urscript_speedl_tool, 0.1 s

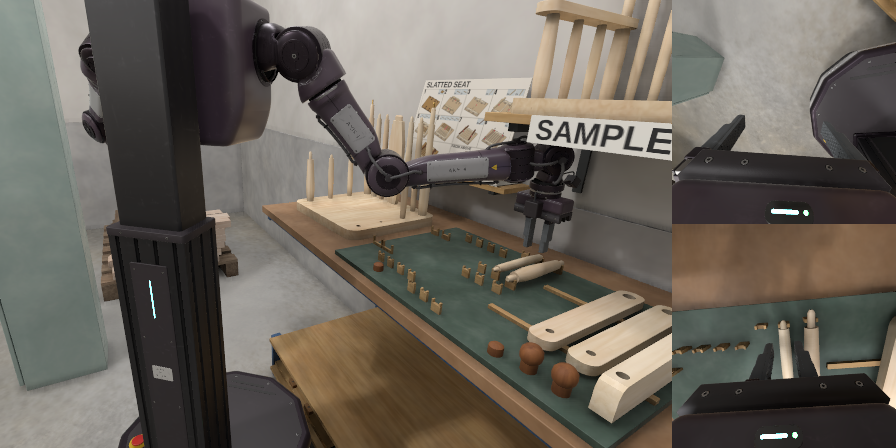R 483 319 828, 5 100 3, 49 0 -87, 29. L -528 588 1048, -22 97 4, 85 22 -49, 110. Base. Camera 1162, 1 32 95, 100 -3 0

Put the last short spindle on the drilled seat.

speedl(in_tool([0.001, 0.009, 0.000, 0.04, -0.02, -0.01]), a=5) # right
rq_move(188) # right
speedl(in_tool([0.000, 0.000, 0.000, 0.00, 0.00, 0.00]), a=5) # left
rq_move(0) # left
set_base([0.000, 0.000, 0.00])
